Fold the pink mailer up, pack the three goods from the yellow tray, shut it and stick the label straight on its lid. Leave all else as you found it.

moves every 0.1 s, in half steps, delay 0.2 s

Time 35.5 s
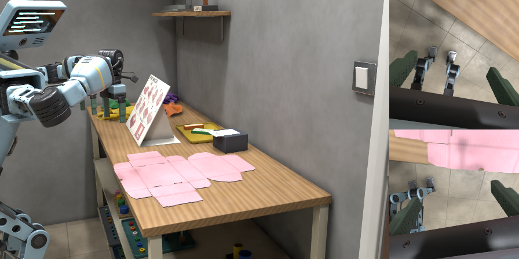C515 R424590624499600500561500421110e389564561 L377604722500600500561500421110e327567777

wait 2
B500497499
B500494498
B501491496
B501488495
B501485495
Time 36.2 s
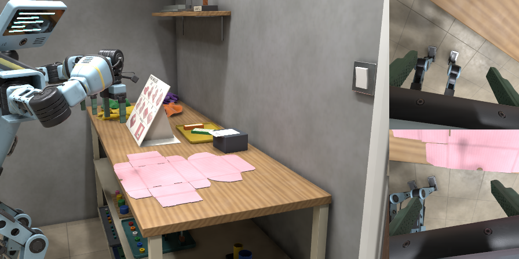C515 R425590623499600500560500420110e389564560 L377604721500600500561500420110e328567776

B501482494
B501480492
B501477491
B501475491
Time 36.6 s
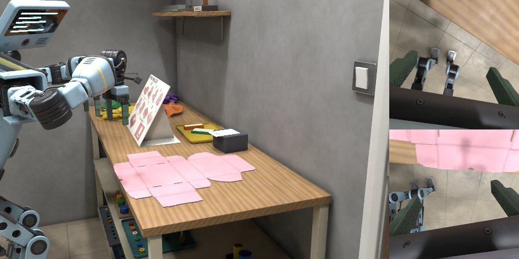C515 R429590614499600500559500419110e392564554 L383604714500600500559500419110e334567771

B501473490
B501471489
B501468488
B502466488
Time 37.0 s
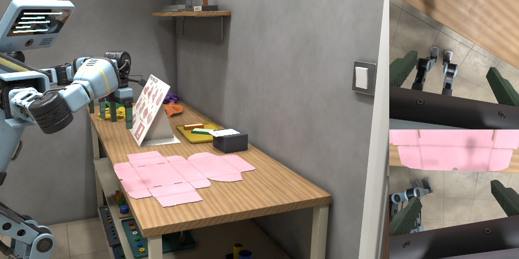C515 R434590603499600500557500418110e395564543 L390604704500600500557500418110e343567761

B502465487
B502464487
B501463486
B501462486
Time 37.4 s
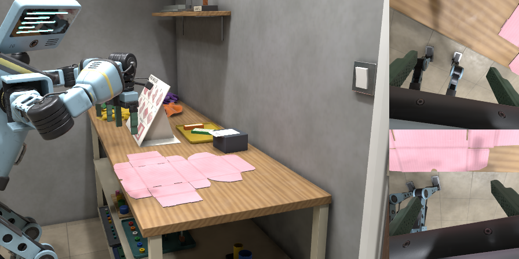C515 R441590587499600500554500416110e400564528 L401604689500600500554500416110e356567748

B502461485
B502460485
B502460485
B502460485
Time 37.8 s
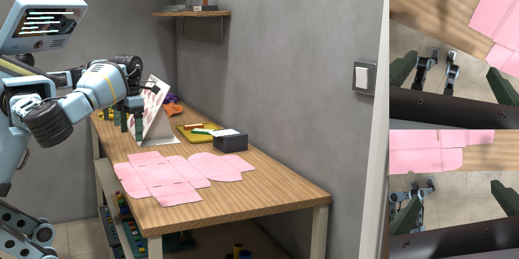C515 R447590568499600500550500413110e404564511 L412603671500600500550500414110e370567732

B502460485
B501461486
B501461486
B502462486
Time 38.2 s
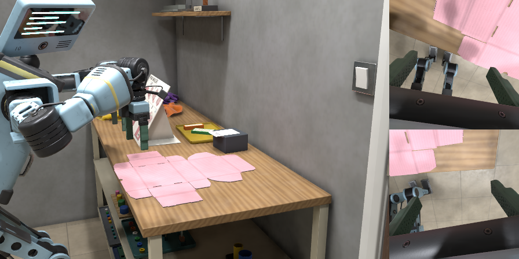C515 R455590544499600500546500411110e408564492 L425604650500600500546500411110e384567715

B502463486
B502464486
B501465487
B501467488
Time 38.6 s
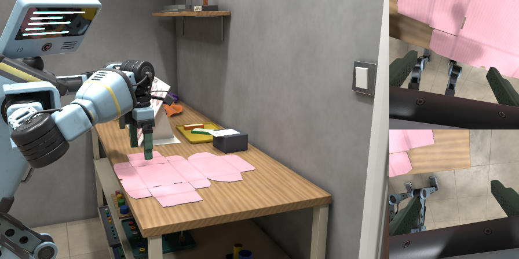C515 R460590525499600500542500409110e411564474 L435604632500600500542500409110e396567698

B501469489
B502471489
B502473490
B501476491
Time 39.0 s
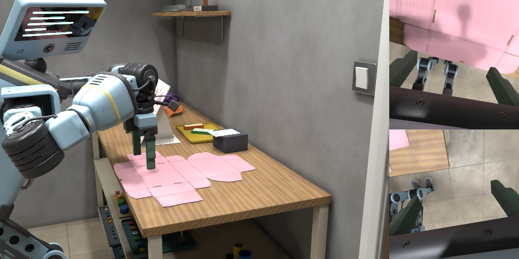C515 R464590508499600500539500408110e413564458 L442604615500600500539500408110e407567683

B501478492
B501481493
B501483494
B501486494
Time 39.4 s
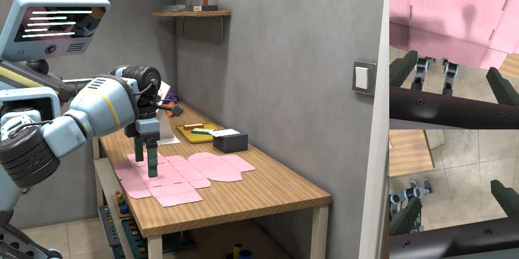C515 R466590495499600500536500407110e414564447 L447603603500600500536500407110e414567671

B501489495
B500492497
B500495499
hold
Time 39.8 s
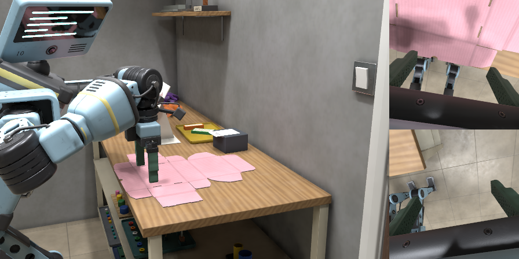C515 R467590488499600500535500406110e415564440 L450604596500600500535500406110e418567664

hold
hold
hold
hold
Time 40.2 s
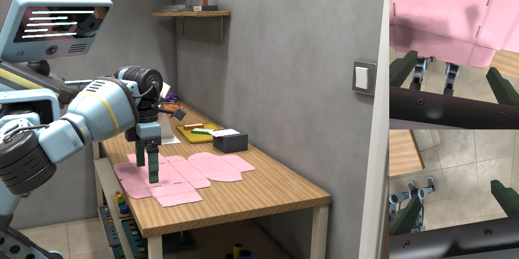C515 R467590488499600500535500406110e415564438 L451604596500600500535500406110e419567663

hold
hold
L498502496496498502500
L495502489494496502500e500500500
L493502483492496506500e499496503
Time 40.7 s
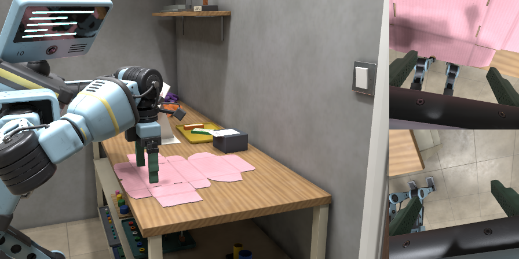C515 R467590487499600500535500406110e415564439 L451604596500600500535500406110e419567663

L489502479488494507500e499496503
L486504473484492509500e498500505
L484504468481490511500e498500505
L484502463478486514500e498500505
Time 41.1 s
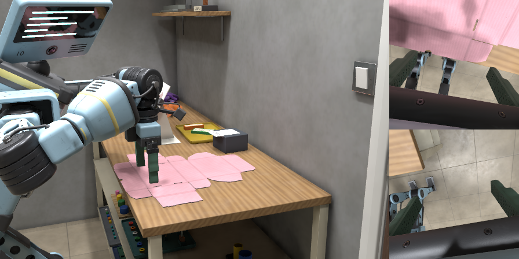C515 R467590487499600500535500406110e415564438 L449604592497600494538495408110e419567663

L482498458475482517500e498498505
L479494452472480521500e497498508
L479488450471478523500e497498508
L481482445470474526500e497498508
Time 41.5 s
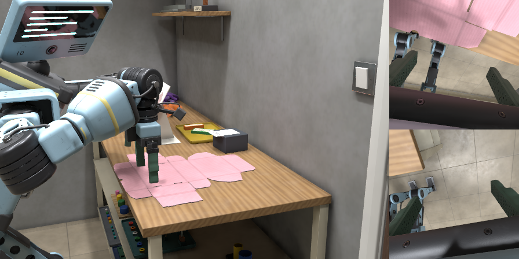C515 R467590487499600500535500406110e415563438 L445604585488597477548485414110e419567664

L483476442467468530500e497498508
L486470443466466532500e496500511
L493462444464462537500e496500511
L500454445464458542500e496498511
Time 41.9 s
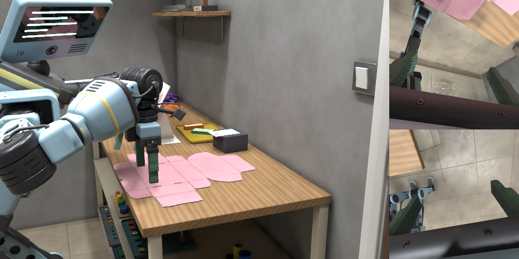C515 R467590487499600500535500406110e415564438 L441602574479588457564479426110e418566665

L512448447463454546500e497498508
L522444451464452548500e497498508
L536442458464448553500e496498511
L552440469464446557500e496500511
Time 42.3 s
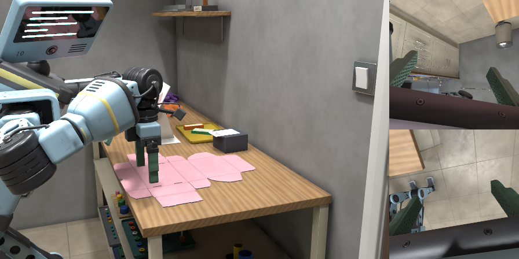C515 R467590487499600500535500406110e415564439 L441591561474562426590488458110e417565667

L567444479465442559500e493500514
L581448491466440563500e493498514
L594458505465438565500e493496514
L605470520466438567500e493500514
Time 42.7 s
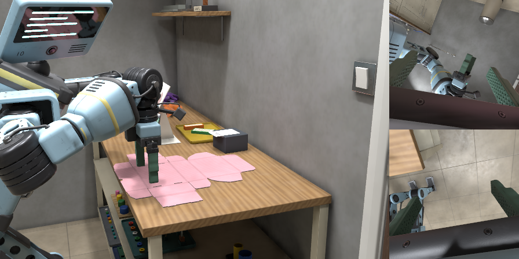C515 R467590488499600500535500406110e415564439 L452579554489531406597523496110e416565670

L612482537466436567500e493500514
L614500553467434569500
L615516570469432570500
L611534585469430570500
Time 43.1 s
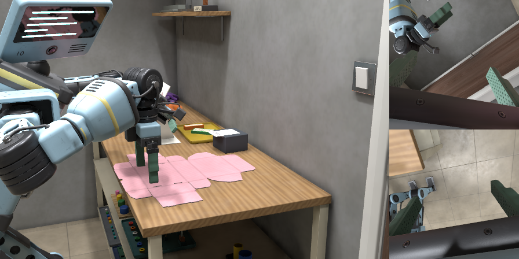C515 R467590487499600500535500406110e415564438 L470572556519511403574564522110e415564672

L601550598470428567500
L586566607472428567500e494502511
L570578616472428567500e494502511
L551586624473428564500e492496512
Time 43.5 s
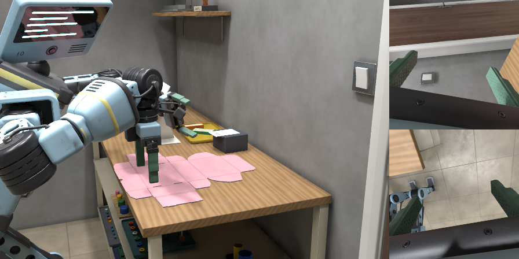C515 R467590487499600500535500406110e415564439 L497578575565513425509597525110e414563675

L532586630476426561500e492494512
L515584635475424559500e491496515
L498578636472424556500e490502517
L485564635468422553500e485498522
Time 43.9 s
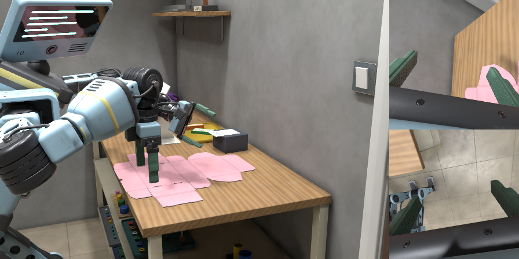C515 R467590488499600500535500406110e415563438 L509596601584538461456590494110e412563678

L472552632467420549500e485498522
L460542624465420546500e481498526
L449534614464420544500
L443524599465424539500
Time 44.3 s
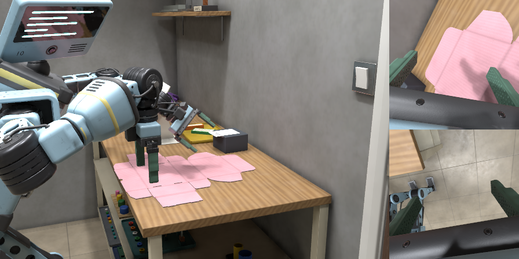C515 R467590488499600500535500406110e415564439 L506611630575566496443561445110e409563682

L436522584468430538500
L433514573472436536500
L433510557473442533500
L437504545477448532500
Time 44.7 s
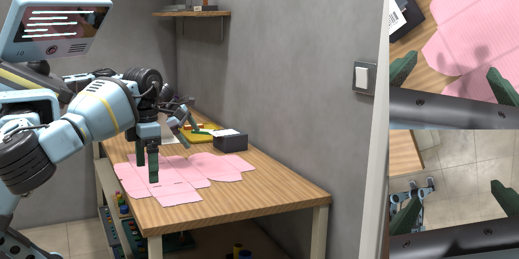C515 R467590487499600500535500406110e415563438 L494617652548587511472527408110e404564688

L440500537480452530500
L447496528483460527500
L451496523486466523500
L458494518489472520500
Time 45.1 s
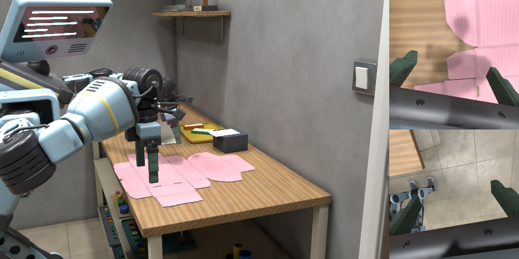C515 R467590488499600500535500406110e415563438 L482618661525596509503509400110e400565693

L464494513490478517500
L474496509493482514500
L481496506496488511500
L486496504496492506500
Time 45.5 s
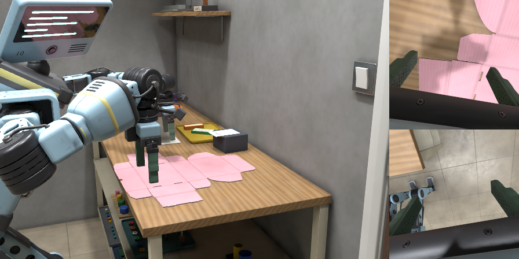C515 R467590487499600500535500406110e415563438 L471617666507600503526501404110e398565695

L494498502
hold
hold
hold
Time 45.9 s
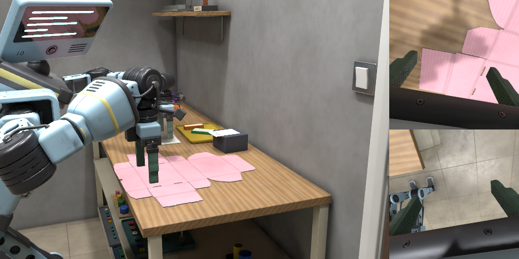C515 R467590487499600500535500406110e415563438 L467616667500600500535500406110e397565696

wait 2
R499500498
R500502496500502500500
R500502496502504499500
R502502495503504501500
R502502495503504501500
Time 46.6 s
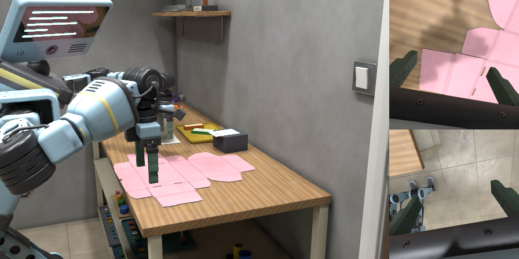C515 R467590487499600500534500406110e415564438 L468616667500600500534500406110e397565696

R501504493502506499500
R500506491502506499500e491506495
R500506491504506500500e491508495
R502506490504508500500e491508495
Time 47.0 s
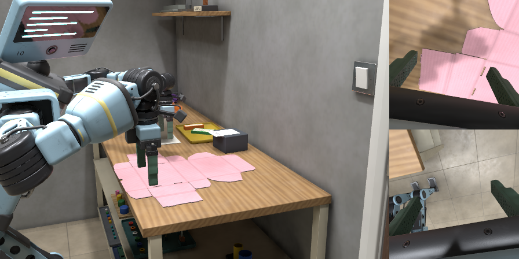C515 R468591486499600502531502405110e413564438 L468616667500600500534500406110e397565696

R502508488504508500500e491510495
R502510488504508500500e489512496
R502510488507508501500e488512497 Le499502498
R502512488507510501500e488514497
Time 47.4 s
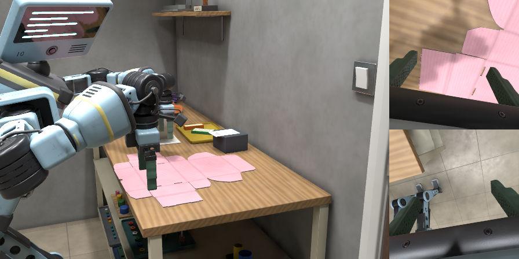C515 R468592484499600504526504404110e411565437 L468616667500600500534500406110e397565696

R504514489509510500500e487514499 Le498494501
R502520488507510501500e487520499
R502516490509510500500e486518497
R503520492510510502500e486522497
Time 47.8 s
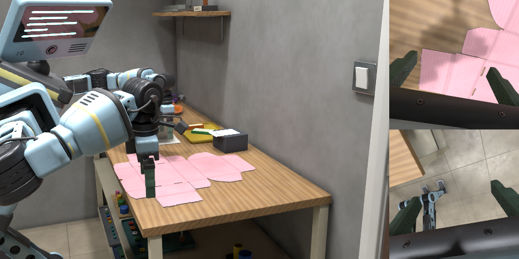C515 R468595481499599510519510402110e409568436 L468617667500600500534500406110e397565696

R505524496512510502500e488526498
R506526498512510502500e492532501
R504526500512510503500e494532502
R506528504514510503500e494528502
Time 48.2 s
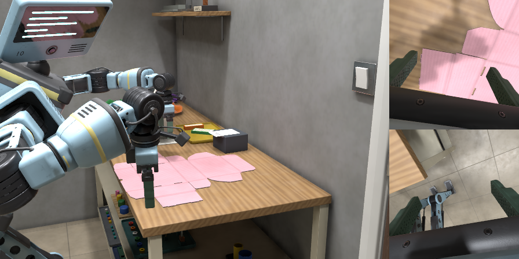C515 R469600480499598518511518402110e406573436 L468617667500600500534500406110e397565696

R508532508514508503500e494532502
R509532511514508503500e498536505
R510532518516508502500e502542510
R512534523517506504500e505542511
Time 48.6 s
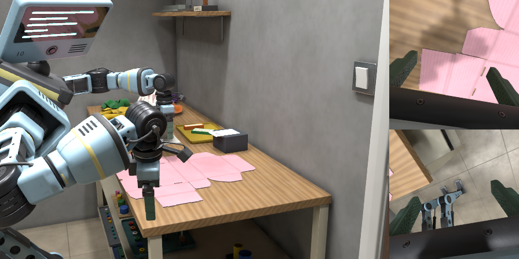C515 R470606480498596527504527404110e405580436 L468617667500600500534500406110e397565696

R515534529517504504500e510540513
R514534533517504504500e513542516
R515532539517502504500e514542518
R518532547517500504500e520540520
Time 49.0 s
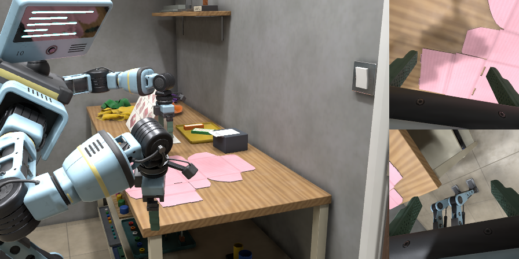C515 R473613485497592539498539408110e406588439 L468617667500600500534500406110e397565696

R519530553517498504500e523540523
R519528559517498504500e526538526
R522524565516496502500e532534528
R521520569514494503500e535534531
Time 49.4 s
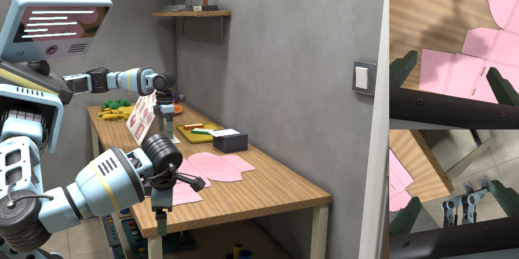C515 R476620495495586550497550413110e411597443 L468617667500600500534500406110e397565696

R521516574514494503500e538532533
R520512576512492503500e542526536
R517510580510490502500
R516508582509490500500
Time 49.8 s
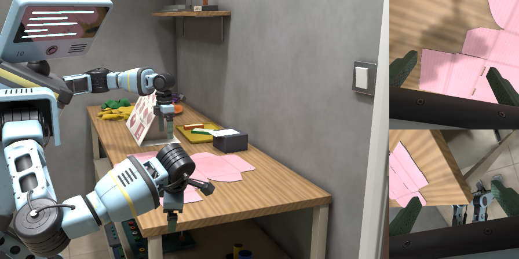C515 R480624507491581558498558419110e418604449 L468617667500600500534500406110e397565696

R514508583506490504500e546514541
R512508582504490505500e549506542
R511508580500490504500e550502544
R508506579497488503500e550498546
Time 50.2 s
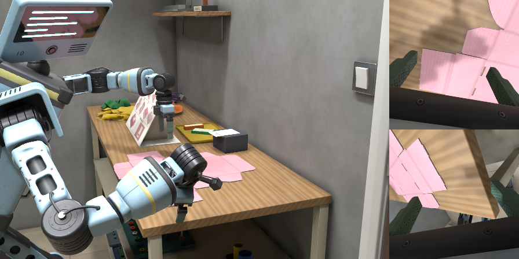C515 R484626527484576563503564423110e429608458 L468617667500600500534500406110e397565696

R507504576494488502500e550494546
R504502575494488502500e549488547
R503500573494488501500e549482547
R503496568490488498500e546476545
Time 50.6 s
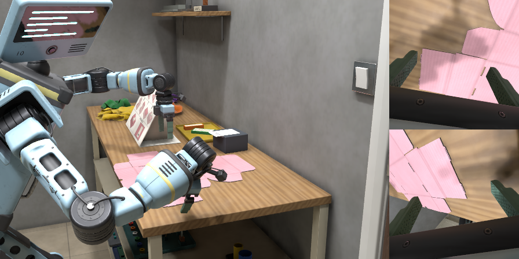C515 R486628542477576560507563423110e440608468 L468617667500600500534500406110e397565696

R503496562488488497500e546474545
R504494555487488495500e542468543
R504496550486490493500e540466542
R505492546486492493500e537462541
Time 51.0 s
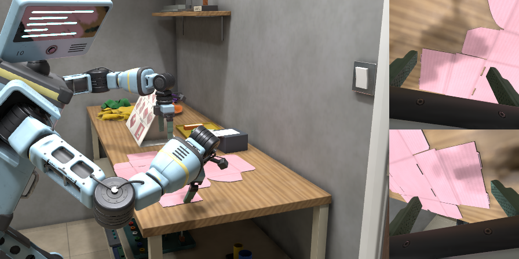C515 R487628559471581551516557419110e450603479 L468616667500600500534500406110e397565696

R507494541483492492500e535460540
R509492535483492490500e529458537
R510490528483494490500e526458535
R510490524484496489500e524456531
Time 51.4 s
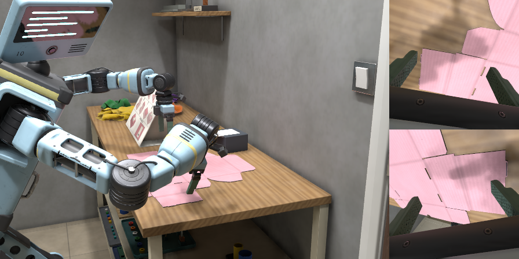C515 R488627569472587540524546415110e458595487 L468617667500600500534500406110e397565696

R512490519484496489500e521458528
R515488515484496487500e519454529
R516488513484498487500e516454526
R517488510486498489500e513460525
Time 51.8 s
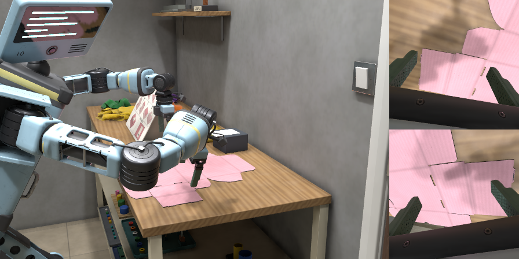C515 R490625574477593529530535411110e463586494 L468617667500600500534500406110e397565696

R518488505486500489500e510464522
R517488504486500489500e509462520
R516488502486500489500e505466517
R515488500489500490500e505472515
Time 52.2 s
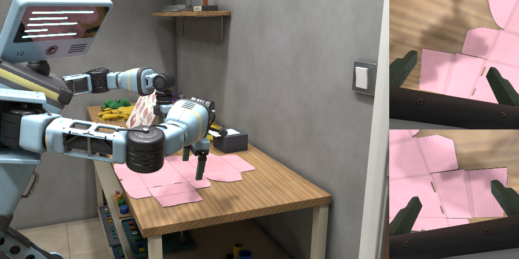C515 R494623576484597517534522409110e466577500 L468617667500600500534500406110e397565696

R516488497490500491500e505472515
R515490495490502491500e504474514
R514488496492502492500e502474510
R512490497492502492500e501478508
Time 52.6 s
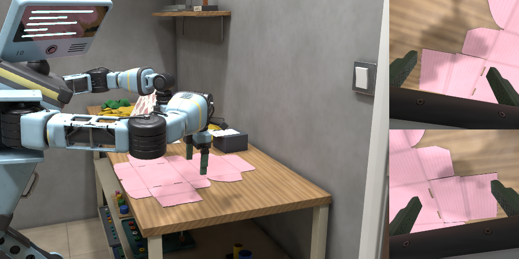C515 R498620576493600507535509407110e467570503 L468617667500600500534500406110e397565696

R510494498493500494500e501484506
R507494497496500495500e501488502
R506494498e501490502
R504498498499500498500
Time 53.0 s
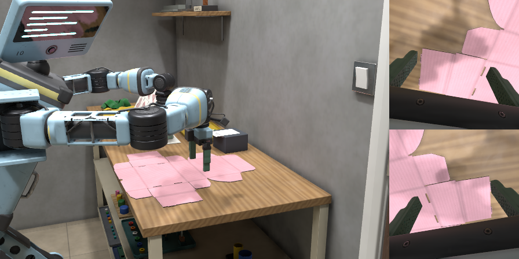C515 R500618575498600501535502406110e468566505 L468617667500600500534500406110e397565696

hold
hold
hold
hold
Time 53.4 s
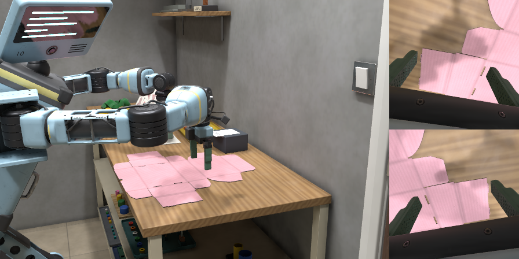C515 R501617575500600500535500406110e468564506 L468616667500600500534500406110e397565696

R502518499498502501460 L503518501500500500460
R506540498498502501460 L505538502503502501460
R507550497500502500460 L506548504501502502460
R507548497500500500460 L505546502500500500460
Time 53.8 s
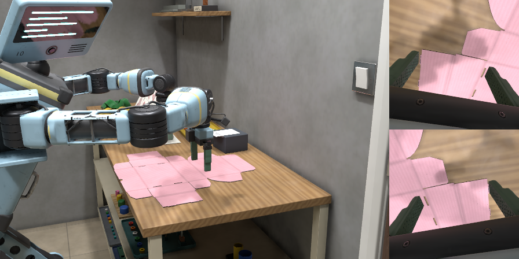C515 R501620575500600500534500406097e468565506 L468619668500600500534500406099e397565696

R507546497500500500460 L505546502500500500460
R504548500500500500460 L505546502500500500460
R504548500500500500460 L503548501500500500460
R501548502500500500468 L502548499500500500466
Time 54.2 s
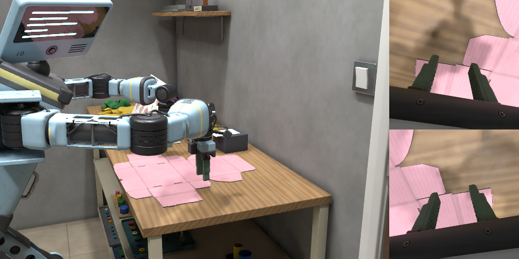C515 R503630574500600500534500406040e468570506 L469629668499600500534500406041e398570695

R499540503e500512504 L501542497e502514495
R498532505 L502530495
R496516515 L504516485
R491506524 L508506477
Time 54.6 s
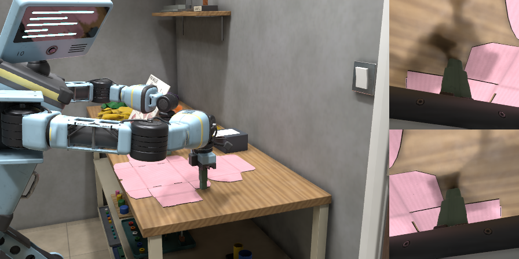C515 R503640575500600500534500406000e468575507 L470638668499600500534500406000e399575694

R495500518 L508504477
hold
R498500505
hold
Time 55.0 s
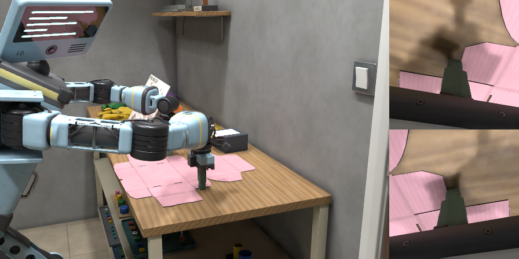C515 R502641578500600499533499406000e468575510 L471639666499600501534501406000e400576692

hold
R497502508
R495500509 L502502490
R495492509 L504494489497500499500
R494480511 L504482489497500497500
R493468514508498503500 L504468485491500495500
R491462519515498504500 L506460480487502495500
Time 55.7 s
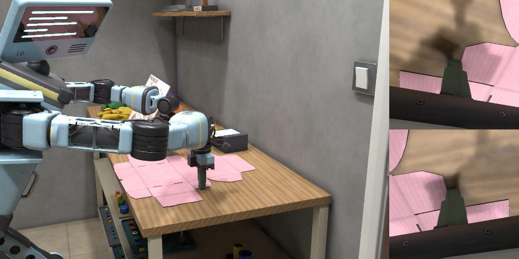C515 R502641577500600498533498406000e468575510 L471639666499600502534502406000e401575692

R491460524518498505500 L509460474482502495500
R489460529520498506500 L511460469480502494500
R486466534518500505500 L511466465482500493500
R489476529513500505500 L511474469487500495500
